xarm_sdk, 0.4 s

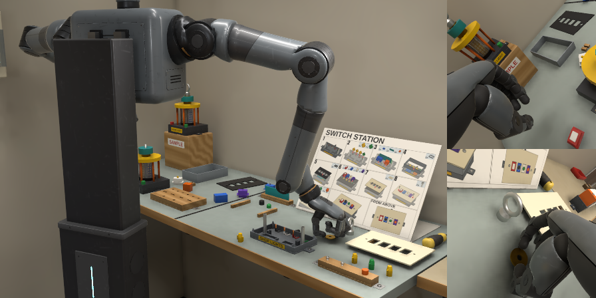R 244 -535 5, 0 0 -100, 16 -99 0, 12, tips 17 26 108, 26 65 109, 6 44 70, -13 40 62. L 578 403 218, 0 -1 -100, -74 67 -1, 17, tips 16 -30 123, 25 -64 125, 6 -63 124, -13 -40 66. Base. Camera -1151 -834 581, 89 41 -21, 42 -91 -1
right.set_servo_cartesian([243.6, -534.8, 5.1, 179.9, 0.2, 9.0])
right.set_gripper_position(105)
right.move_thumb(16.6, 25.7, 107.8)
right.move_index(25.6, 64.7, 108.6)
right.move_middle(5.6, 43.6, 69.8)
right.move_ring(-13.2, 40.5, 61.8)
left.set_servo_cartesian([578.4, 403.1, 218.4, -179.7, -0.4, -132.0])
left.set_gripper_position(147)
left.move_thumb(16.3, -30.4, 123.3)
left.move_index(25.0, -63.6, 124.6)
left.move_middle(5.6, -63.4, 124.3)
left.move_ring(-13.1, -40.2, 66.4)
base.move(0.0, 0.0, 0.0)

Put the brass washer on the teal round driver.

right.set_servo_cartesian([244.3, -532.0, 34.6, 179.9, 0.2, 9.0])
right.set_gripper_position(0)
right.move_thumb(17.3, 28.5, 106.3)
right.move_index(25.6, 59.9, 106.7)
right.move_middle(5.6, 43.6, 66.2)
right.move_ring(-13.2, 41.5, 59.1)
left.set_servo_cartesian([578.3, 403.8, 218.2, -179.7, -0.4, -132.0])
left.set_gripper_position(151)
left.move_thumb(16.4, -30.3, 123.4)
left.move_index(25.1, -63.6, 124.6)
left.move_middle(5.6, -63.9, 125.1)
left.move_ring(-13.3, -40.1, 66.2)
